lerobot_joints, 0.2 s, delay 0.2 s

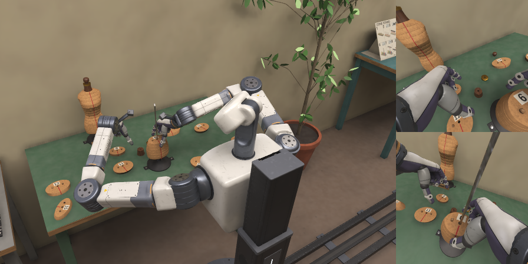R joints 106 16 -102 105 58 -61 113, 542 110 933, 5 42 -91, 100 -2 5, 52, tips 16 1 125, 15 93 126, 6 43 69, -10 42 60, -22 39 55. L joints 68 53 -54 95 77 -64 38, 632 221 929, -2 -42 -91, -99 10 -2, 57, tips 15 2 124, 14 -95 126, 6 -44 74, -10 -40 66, -21 -39 60. Torso joints 568. Base. Camera -626 592 1889, 69 -42 -59, -51 -86 1
{"right_j1.pos": 106.1, "right_j2.pos": 15.5, "right_j3.pos": -102.1, "right_j4.pos": 105.4, "right_j5.pos": 57.5, "right_j6.pos": -60.8, "right_j7.pos": 112.6, "right_grip.pos": 54, "right_thumb_x.pos": 15.8, "right_thumb_y.pos": 0.9, "right_thumb_z.pos": 124.6, "right_index_x.pos": 15.3, "right_index_y.pos": 92.6, "right_index_z.pos": 125.7, "right_middle_x.pos": 6.1, "right_middle_y.pos": 42.9, "right_middle_z.pos": 69.1, "right_ring_x.pos": -10.2, "right_ring_y.pos": 42.3, "right_ring_z.pos": 60.0, "right_little_x.pos": -21.6, "right_little_y.pos": 39.5, "right_little_z.pos": 54.8, "left_j1.pos": 68.3, "left_j2.pos": 53.5, "left_j3.pos": -54.3, "left_j4.pos": 95.1, "left_j5.pos": 77.0, "left_j6.pos": -63.9, "left_j7.pos": 38.3, "left_grip.pos": 59, "left_thumb_x.pos": 14.9, "left_thumb_y.pos": 2.0, "left_thumb_z.pos": 124.3, "left_index_x.pos": 14.5, "left_index_y.pos": -95.4, "left_index_z.pos": 125.5, "left_middle_x.pos": 6.0, "left_middle_y.pos": -43.7, "left_middle_z.pos": 74.1, "left_ring_x.pos": -9.9, "left_ring_y.pos": -40.2, "left_ring_z.pos": 66.0, "left_little_x.pos": -21.0, "left_little_y.pos": -38.7, "left_little_z.pos": 59.8, "t1.pos": 567.6, "forward.pos": 0.0, "left.pos": 0.0, "turn_left.pos": 0.0}

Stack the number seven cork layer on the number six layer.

{"right_j1.pos": 106.5, "right_j2.pos": 15.9, "right_j3.pos": -101.7, "right_j4.pos": 105.5, "right_j5.pos": 58.2, "right_j6.pos": -60.9, "right_j7.pos": 112.0, "right_grip.pos": 54, "right_thumb_x.pos": 16.1, "right_thumb_y.pos": 0.4, "right_thumb_z.pos": 124.5, "right_index_x.pos": 15.3, "right_index_y.pos": 92.8, "right_index_z.pos": 125.6, "right_middle_x.pos": 6.1, "right_middle_y.pos": 43.7, "right_middle_z.pos": 74.0, "right_ring_x.pos": -10.1, "right_ring_y.pos": 40.4, "right_ring_z.pos": 64.9, "right_little_x.pos": -21.7, "right_little_y.pos": 39.5, "right_little_z.pos": 57.5, "left_j1.pos": 68.4, "left_j2.pos": 53.5, "left_j3.pos": -54.4, "left_j4.pos": 95.1, "left_j5.pos": 77.0, "left_j6.pos": -63.9, "left_j7.pos": 38.3, "left_grip.pos": 59, "left_thumb_x.pos": 15.0, "left_thumb_y.pos": 1.8, "left_thumb_z.pos": 124.3, "left_index_x.pos": 14.5, "left_index_y.pos": -96.0, "left_index_z.pos": 125.5, "left_middle_x.pos": 6.0, "left_middle_y.pos": -43.7, "left_middle_z.pos": 74.2, "left_ring_x.pos": -10.0, "left_ring_y.pos": -40.3, "left_ring_z.pos": 66.1, "left_little_x.pos": -20.7, "left_little_y.pos": -38.6, "left_little_z.pos": 59.7, "t1.pos": 567.6, "forward.pos": 0.0, "left.pos": -0.1, "turn_left.pos": 0.0}
